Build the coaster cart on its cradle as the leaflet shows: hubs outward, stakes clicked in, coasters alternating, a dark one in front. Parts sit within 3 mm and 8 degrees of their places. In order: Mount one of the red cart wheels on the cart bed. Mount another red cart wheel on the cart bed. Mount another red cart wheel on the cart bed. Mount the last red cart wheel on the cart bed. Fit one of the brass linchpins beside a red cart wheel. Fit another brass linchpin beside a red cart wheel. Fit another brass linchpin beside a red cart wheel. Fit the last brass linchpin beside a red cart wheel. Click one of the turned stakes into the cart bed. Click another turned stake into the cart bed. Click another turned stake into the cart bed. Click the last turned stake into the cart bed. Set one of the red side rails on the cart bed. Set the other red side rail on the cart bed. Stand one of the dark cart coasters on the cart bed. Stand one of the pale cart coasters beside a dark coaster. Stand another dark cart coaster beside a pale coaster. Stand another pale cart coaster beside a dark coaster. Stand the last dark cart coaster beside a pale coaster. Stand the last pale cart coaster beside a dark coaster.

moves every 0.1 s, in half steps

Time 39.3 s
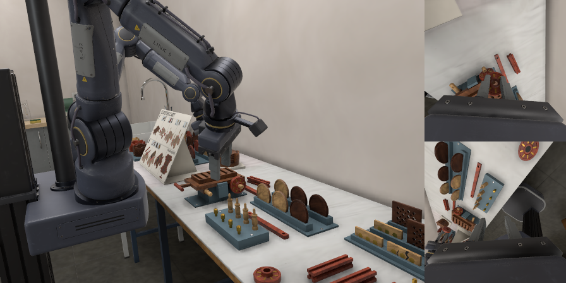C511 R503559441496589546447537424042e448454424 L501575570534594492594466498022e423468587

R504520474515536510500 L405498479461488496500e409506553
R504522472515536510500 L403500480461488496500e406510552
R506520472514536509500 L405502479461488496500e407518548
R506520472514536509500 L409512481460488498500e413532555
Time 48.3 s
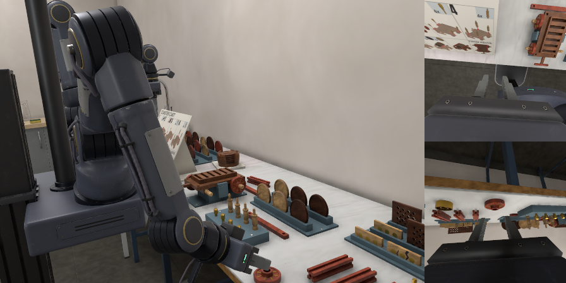C511 R518597410560559555432500574042e463488386 L443541583500600500542500409030e380450552

hold
hold
R507514509
R516530519
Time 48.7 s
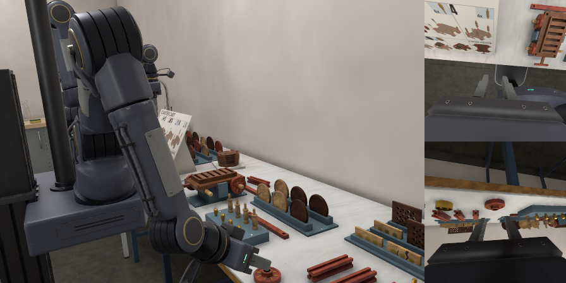C511 R518598411560559555432500574042e463489385 L443541583500600500542500409030e380450552

R522536526
R523530524
R518522520
R513514516
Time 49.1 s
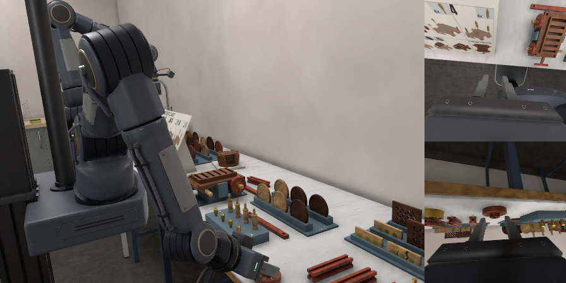C511 R523605415559559555432500573042e467495383 L443541583500600500542500409030e380450552

hold
R501500503
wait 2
R497498501500500500460
R497498501500500500460
R498498499500500500460
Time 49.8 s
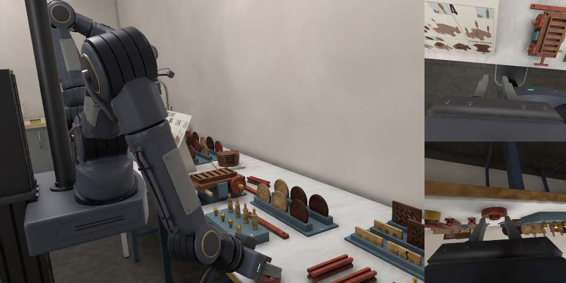C511 R524606416560559555432500574042e468496383 L443541583500600500542500409030e380450552

hold
R497498501500500500460
hold
hold
R500498500
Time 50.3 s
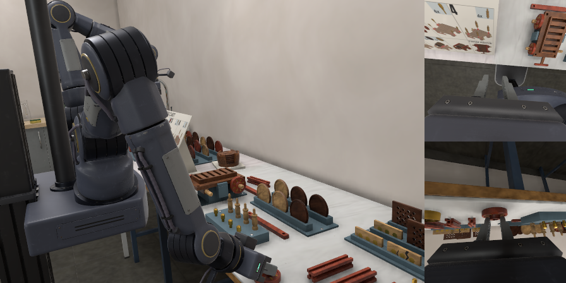C511 R524606416559559555432500574021e468496383 L443541583500600500542500409030e380450552

hold
hold
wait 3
R497472501
R497448503501502503500
